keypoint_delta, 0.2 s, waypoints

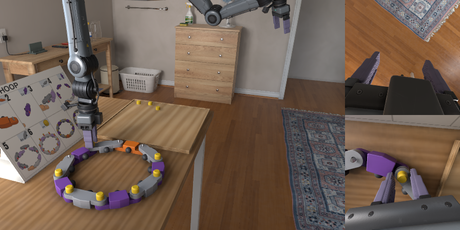R -287 516 925, 0 100 0, 5 0 100, 34. L 590 175 1590, 31 94 16, 18 11 -98, 94. Base. Camera 561, 1 40 92, 100 -2 0

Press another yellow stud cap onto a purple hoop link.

R500498500500500500500500500 B500500500
